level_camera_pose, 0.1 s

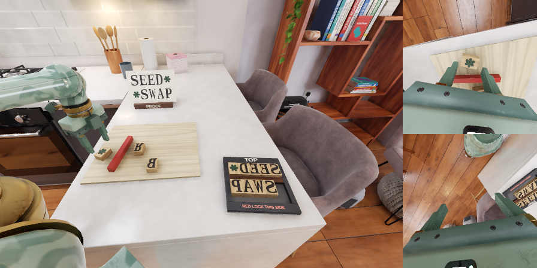R 336 179 2, 0 100 0, -83 0 56, 110. L -347 365 396, 0 100 -1, 33 1 95, 54. Base. Head 34 39. Camera 433, 0 63 77, 100 0 0
R584545250500600500417500556110 L413591349500600499533501595054 B500500500 E500500

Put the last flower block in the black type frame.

L413593349500600499533501595053
